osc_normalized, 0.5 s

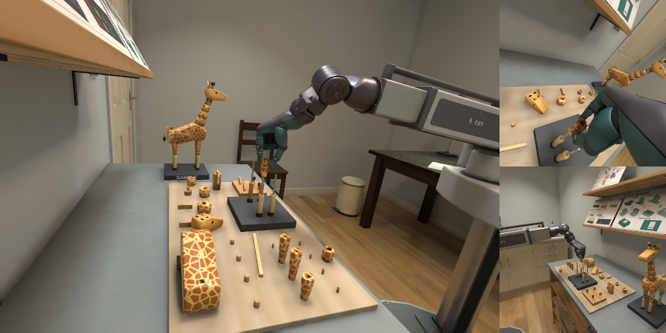R 717 122 188, 7 7 -100, 86 -50 3, 2, tips 15 32 122, 16 64 123, 7 33 76, -8 29 69, -17 31 61. Camera 732 745 354, 4 -96 -28, -99 -7 10

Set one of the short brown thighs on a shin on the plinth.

[0.002, 0.005, -0.179, 0.000, 0.000, 0.000, 1.00, 0.000, 0.000, 0.000, 0.000, 0.000, 0.000, 0.000, 0.000, 0.000, 0.000, 0.000, 0.000, 0.000, 0.000, 0.000]
